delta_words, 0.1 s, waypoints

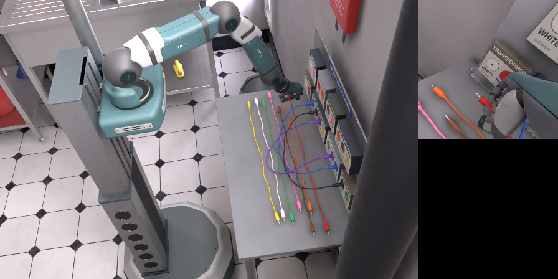R 173 1280 1244, -11 99 13, 96 7 25, 1, tips 17 35 106, 18 57 107, 7 44 63. Camera 1359, -10 76 64, 99 13 0

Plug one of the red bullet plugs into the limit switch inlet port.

R left 9 up 58 near 12 tipaway 6 cw 16 tipleft 9 close 1t501508497i501493497m500500500
